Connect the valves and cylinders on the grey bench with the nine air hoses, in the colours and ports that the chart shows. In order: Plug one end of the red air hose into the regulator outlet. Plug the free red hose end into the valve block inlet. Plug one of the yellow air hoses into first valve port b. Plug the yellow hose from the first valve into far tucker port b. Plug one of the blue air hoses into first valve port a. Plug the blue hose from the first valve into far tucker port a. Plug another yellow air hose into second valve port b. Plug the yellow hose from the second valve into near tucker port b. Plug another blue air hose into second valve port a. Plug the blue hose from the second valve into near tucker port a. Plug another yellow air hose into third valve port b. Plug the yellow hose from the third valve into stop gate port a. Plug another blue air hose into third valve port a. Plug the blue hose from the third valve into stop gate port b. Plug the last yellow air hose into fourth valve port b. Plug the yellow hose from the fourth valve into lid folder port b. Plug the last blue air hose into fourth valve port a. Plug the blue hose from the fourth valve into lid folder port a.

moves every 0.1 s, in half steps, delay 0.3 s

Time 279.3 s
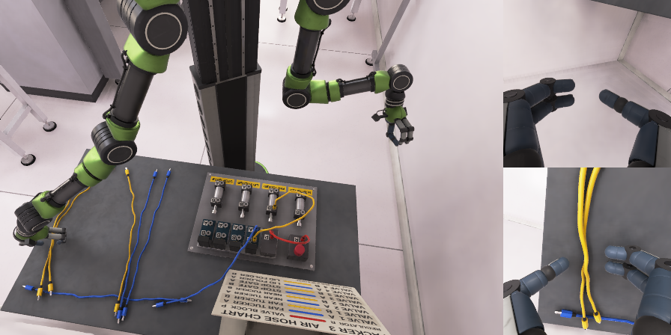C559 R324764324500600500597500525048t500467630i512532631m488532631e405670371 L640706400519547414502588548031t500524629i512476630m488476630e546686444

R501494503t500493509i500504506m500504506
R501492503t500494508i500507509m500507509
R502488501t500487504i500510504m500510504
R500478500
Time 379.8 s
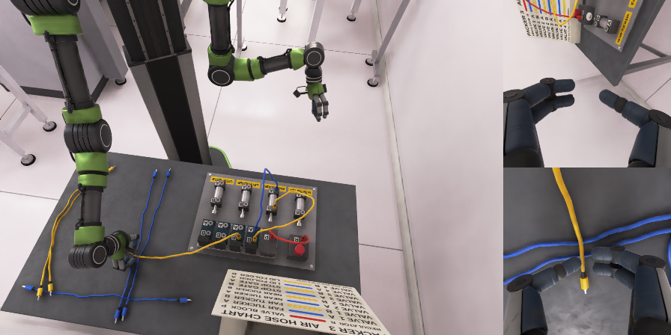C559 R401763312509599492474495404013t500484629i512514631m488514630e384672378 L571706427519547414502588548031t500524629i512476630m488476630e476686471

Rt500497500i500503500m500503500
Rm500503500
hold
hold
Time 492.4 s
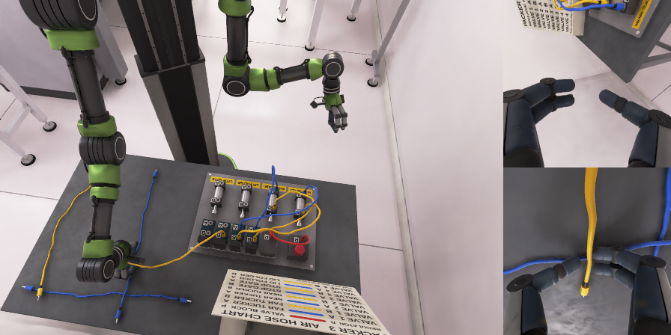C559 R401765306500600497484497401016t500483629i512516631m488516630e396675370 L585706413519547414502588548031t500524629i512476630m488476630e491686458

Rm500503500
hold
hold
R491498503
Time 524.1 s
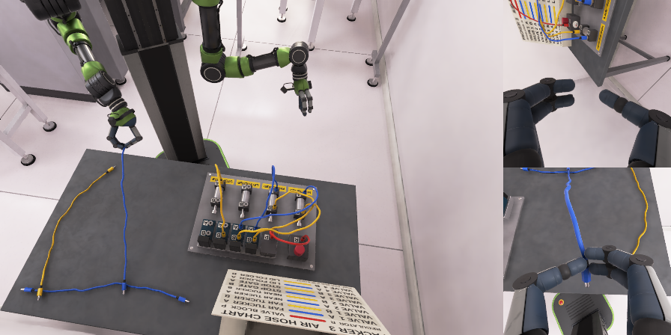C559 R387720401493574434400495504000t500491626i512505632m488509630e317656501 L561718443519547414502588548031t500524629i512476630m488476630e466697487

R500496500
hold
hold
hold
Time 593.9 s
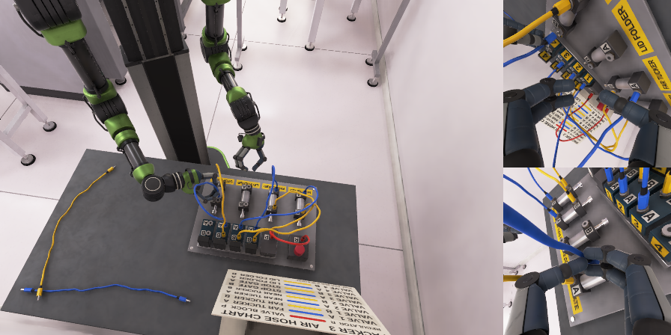C559 R475742367581558490460541418000t500492628i512504633m488502628e377693427 L504732385487564424579553531031t500524629i512476630m488476630e466687503

hold
hold
hold
R498498499
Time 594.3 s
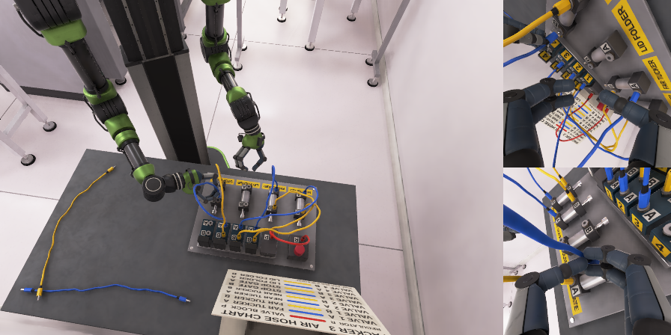C559 R475743367581558490460541418000t500492628i512504633m488502628e378693427 L504732385487564424579553531031t500524629i512476630m488476630e466687503

R496496499
R494496494
R493496489
hold
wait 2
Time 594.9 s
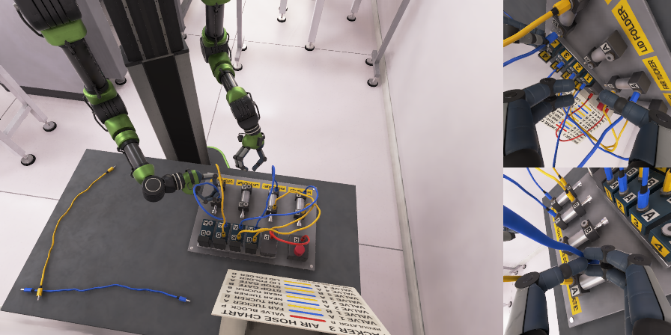C559 R475743366581558490461541418000t500492628i512504633m488502628e378693426 L504732385487564424579553531031t500524629i512476630m488476630e466687503

hold
hold
R497500501
R498502499
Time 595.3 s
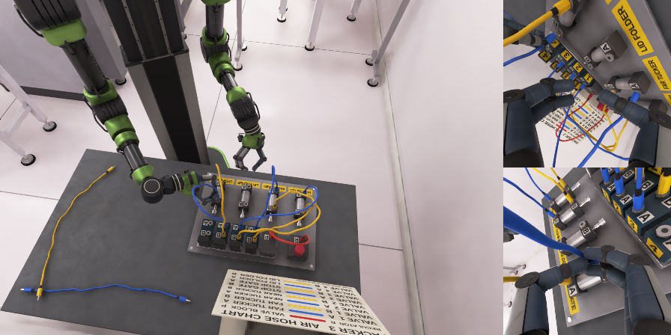C559 R474743365581558490461541418000t500492628i512504633m488502628e378693426 L504732385487564424579553531031t500524629i512476630m488476630e466687503

R498504499
R500504500
R499504502
R499504502
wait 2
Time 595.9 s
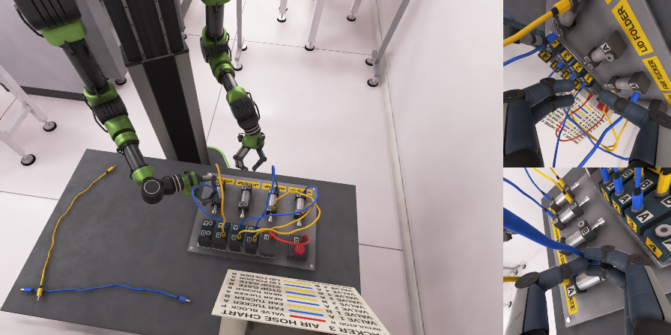C559 R474744365581558490461541418000t500492628i512504633m488502628e378693426 L504732385487564424579553531031t500524629i512476630m488476630e466687503

hold
R499502502
R499506502
R499508502
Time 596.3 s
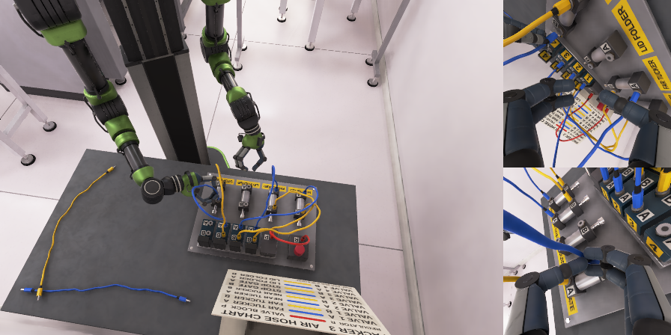C559 R474744365581558490461541418000t500492628i512504633m488502628e378693426 L504732385487564424579553531031t500524629i512476630m488476630e466687503

R499508502
R499510502t500506496m500499499
R497510501t500508496i500489493m500498499
Rt500509495i500487492m500497498
R497506501t500511493i500486490m500496497
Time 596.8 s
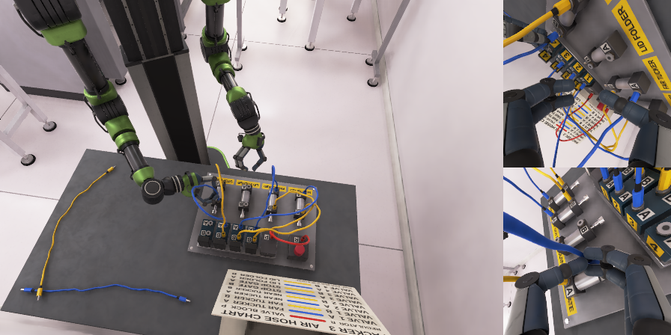C559 R474745365581558490461541418000t500492628i512504633m488502628e379693425 L504732385487564424579553531031t500524629i512476630m488476630e466687503

Rt500512492i500485490m500495497
Rt500513491i500484489m500494497
R499504502m500495497
hold
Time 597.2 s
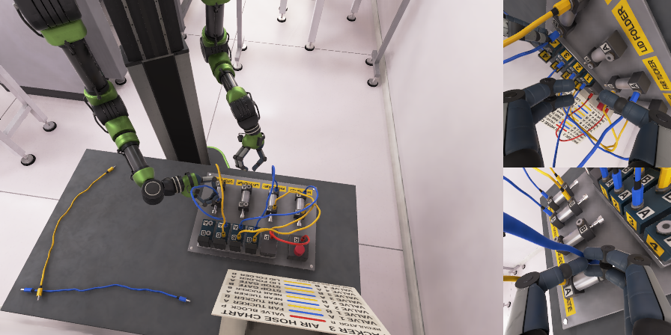C559 R474746365581558490461541418000t500492628i512504633m488501627e379693425 L504732385487564424579553531031t500524629i512476630m488476630e466687503

R499506502
R499508502
R499510502
R499514502
R499514504
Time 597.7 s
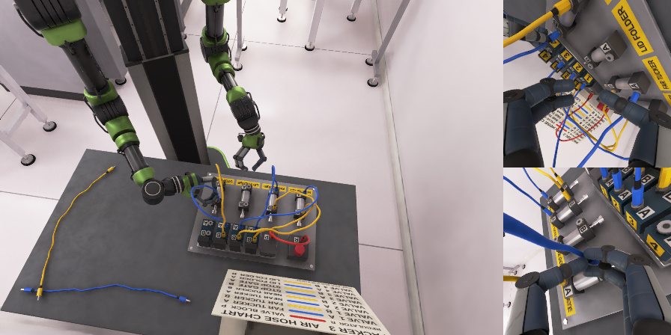C559 R474746365581558490461541418000t500493627i512504633m488500627e379693425 L504732385487564424579553531031t500524629i512476630m488476630e466687503

R497516503
hold
hold
R499510502
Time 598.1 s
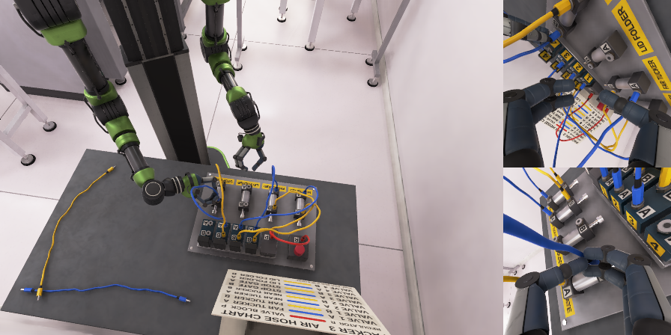C559 R474747365581558490461541417000t500493627i512504633m488500627e379693425 L504732385487564424579553531031t500524629i512476630m488476630e466687503

hold
hold
hold
R499500502 L523492501504500508500
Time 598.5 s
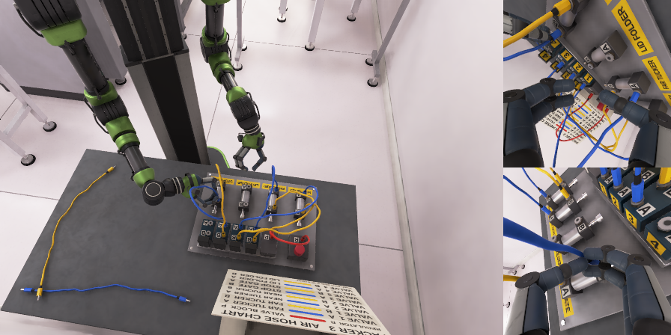C559 R474747365581558490461541417000t500493627i512504633m488500627e379693424 L504732385487564424579553531031t500524629i512476630m488476630e466687503

R499496502499500502500 L550482501507502519500
R499494502t500507495i500492493m500502500 L586470508511504533500
R497492501t500494500i500507498m500511502 L608462523509508545500
R491478503t500486502i500512499m500516503 L610460557503510551500
R482462505t500495503i500505498m500508503 L599462592494510553500
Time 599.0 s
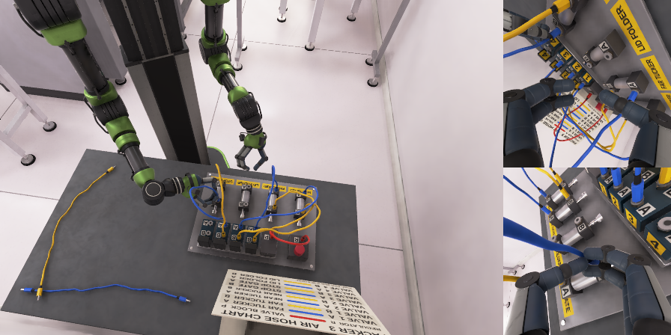C559 R474747365581558490460540417000t500493627i512504633m488500627e379693425 L508731385483565426576557532031t500524629i512476630m488476630e464689496

R470456508t500490502i500511499m500511502 L580470619485510550500
R460458508t500497501i500506499m500506501 L564476629479510546500
R445464510t500488500i500514500m500514500 L548484615480508538500
R432468508t500497500i500504500m500505500 L532490592482506530500
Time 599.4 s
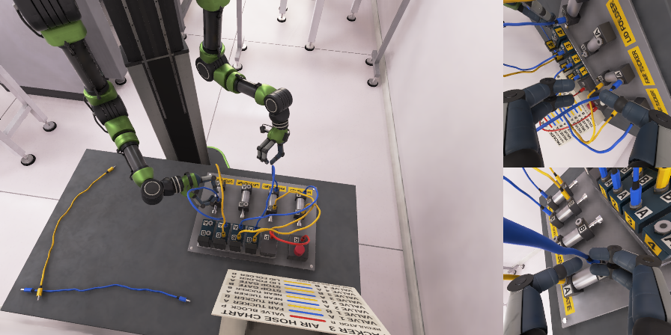C559 R473744365580559490460540417011t500484629i512512631m488512630e377693427 L524725394462558428559575530031t500524629i512476630m488476630e466692479

R426472510t500491500i500510500m500510500 L518494556
R426474510t500486506i500514506m500515506 L508498530495502509500
R445482510t500481515i500518515m500519515
Rt500486514i500514514
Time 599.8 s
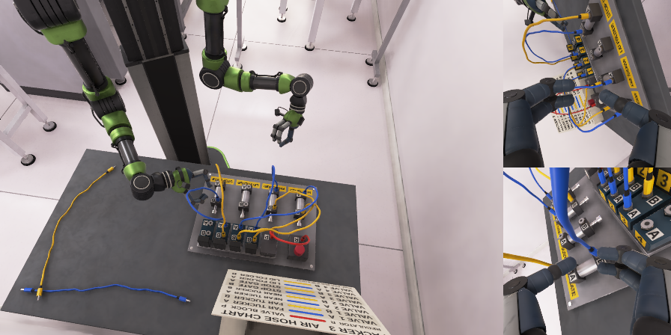C559 R464738366580559490460540417029t500476630i512522630m488522630e374693433 L532722412449540424542589518031t500524629i512476630m488476630e470693473

hold
Rt500495504i500505504m500504504
hold
hold
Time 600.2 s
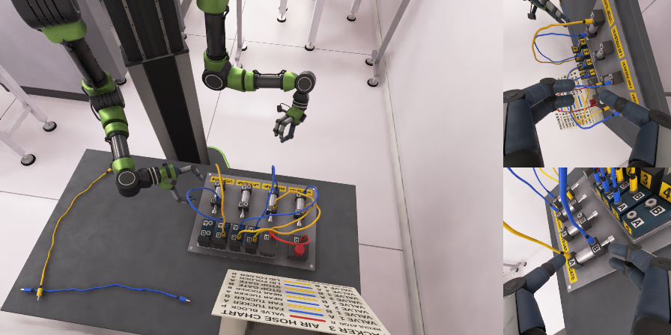C559 R456735367580559490460540417066t500458643i512541644m488541644e373693437 L533722414448538424540590517031t500524629i512476630m488476630e471693472

hold
hold
L496500499
hold
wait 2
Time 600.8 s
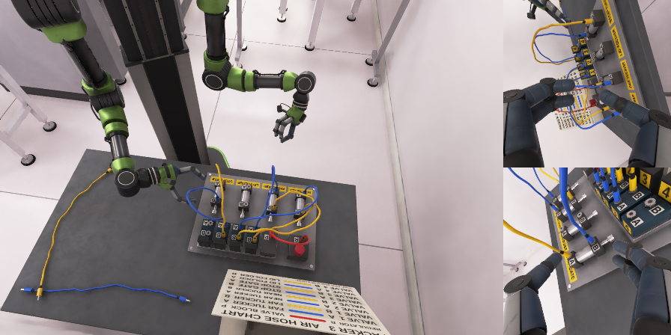C559 R456735367580559490460540417073t500454646i512545647m488544647e373693437 L533722414448538424540590517031t500524629i512476630m488476630e471693473

hold
B498503500
B492512500
B483525500
B475537500
